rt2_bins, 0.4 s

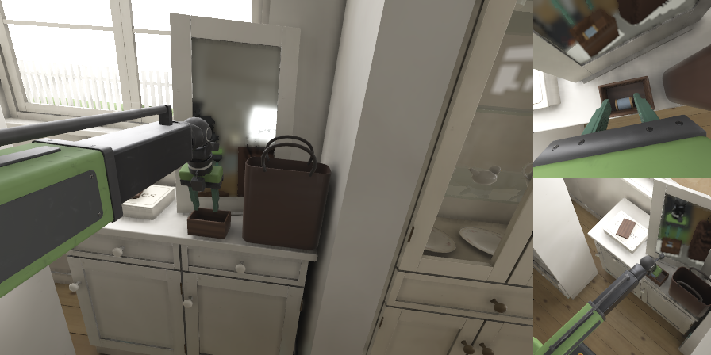R 848 -49 93, 30 1 -96, 3 -100 0, 50. Camera 179 -276 471, 93 7 -36, 10 -99 8

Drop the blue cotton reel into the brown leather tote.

0 127 128 126 127 136 127 140
